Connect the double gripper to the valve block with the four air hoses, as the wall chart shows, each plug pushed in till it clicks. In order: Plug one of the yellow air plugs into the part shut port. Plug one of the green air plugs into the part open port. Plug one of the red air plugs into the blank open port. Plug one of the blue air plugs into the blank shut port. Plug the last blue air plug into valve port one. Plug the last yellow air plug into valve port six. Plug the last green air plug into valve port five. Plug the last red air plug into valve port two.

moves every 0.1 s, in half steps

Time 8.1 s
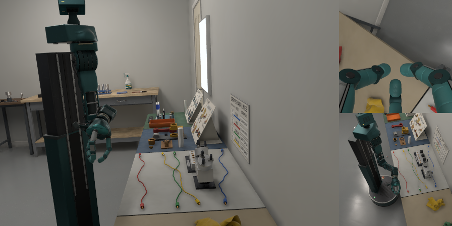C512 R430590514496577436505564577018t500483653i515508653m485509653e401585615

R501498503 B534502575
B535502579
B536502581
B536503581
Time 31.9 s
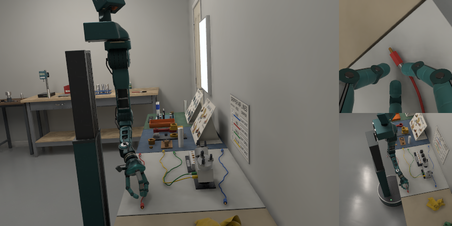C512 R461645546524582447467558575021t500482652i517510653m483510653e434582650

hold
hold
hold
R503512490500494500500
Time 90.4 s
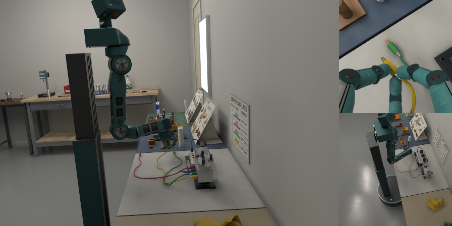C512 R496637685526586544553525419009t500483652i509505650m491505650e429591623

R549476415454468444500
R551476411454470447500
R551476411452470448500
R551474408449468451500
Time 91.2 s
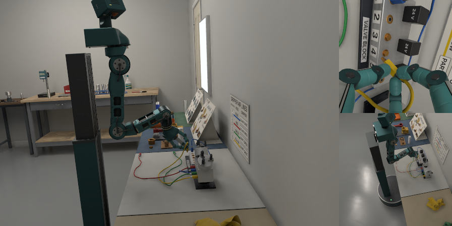C512 R519626644571570508569433471009t500483652i509505650m491505650e427591624

R541498410443468480500
R534512428451474491500
R525528457470486497500
R517536485
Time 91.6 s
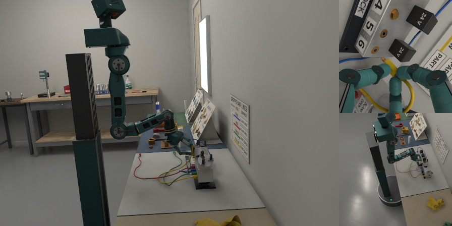C512 R526630631575566500566425502009t500483652i509505650m491505650e429592625

R507526500
hold
hold
R500500500498500501500
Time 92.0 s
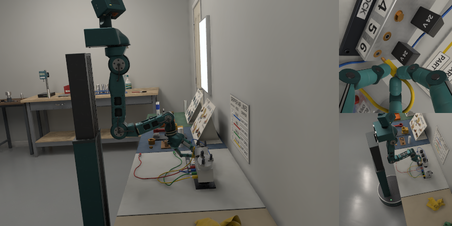C512 R526632631575566500566425502009t500483652i509505650m491505650e430592625

hold
R500502500
hold
R498508501499500498500
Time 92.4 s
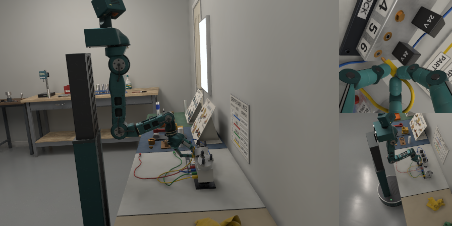C512 R526632631575566499566425503009t500483652i509505650m491505650e430592625

R498512501498500497500
R499514498
R500510500
R500510500
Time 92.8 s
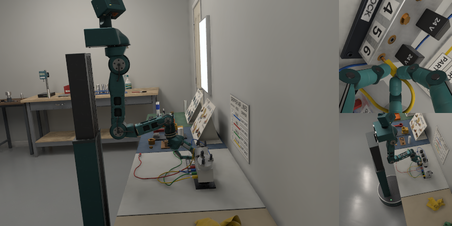C512 R526635631576565499565424503009t500483652i509505650m491505650e429591625

R500510500
R500508500
R500508500
R500508500
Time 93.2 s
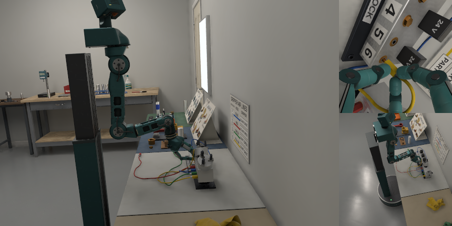C512 R526636631576565499565424503009t500483652i510505650m491505650e428591625

hold
hold
R500512500
R500520500
R499524498
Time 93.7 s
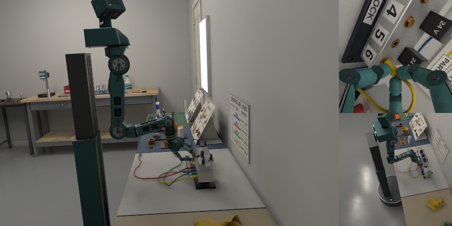C512 R526637631577564499564423503009t500483652i510506650m491505650e428591625

R497526500
R497530500500500503500
R500528500
R497528500
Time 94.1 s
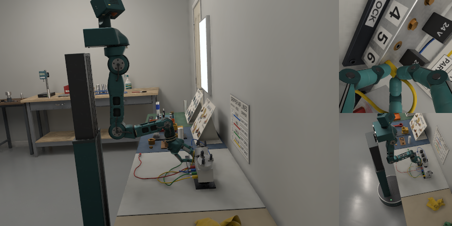C512 R526639631578563499563422503009t500483652i510506649m491505649e428591624

R497526500
R497516500
R499508498
R500500500
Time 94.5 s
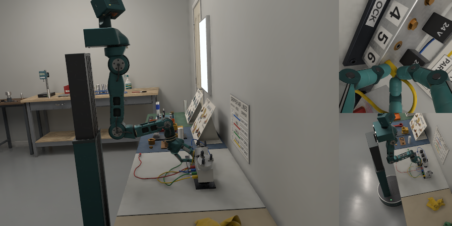C512 R526639631577563499563423503009t500483652i510506649m491505649e428591624

R500494500
R500494500
hold
hold
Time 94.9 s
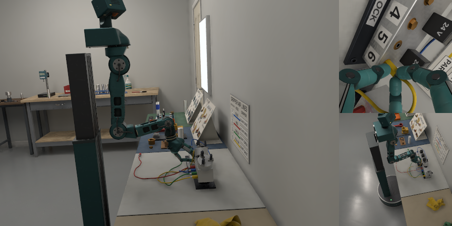C512 R526638631576565499565424503009t500483652i509505649m491505649e428592625

Ri507504504m493504504
R497494500i508505504m492505504
R480488500i509505504m491505504
R459488505502500503500i505503502m495503502
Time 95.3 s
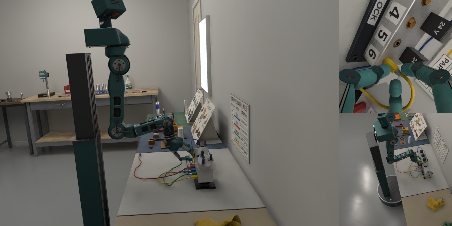C512 R523636631576565499565424503020t500483652i517510653m483510653e427591624

R450500529513508515500i500500499m500500499
R450512557525516527500i498499499m502499499
R457522584536524533500
R463528599544532537500
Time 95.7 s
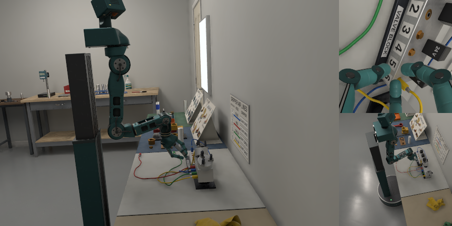C512 R513639645563578504576439479019t500483652i516509652m484509653e426591623

R470526601548536539500
R477518597550540538500
R481512586551542539500
R482508577551540542500
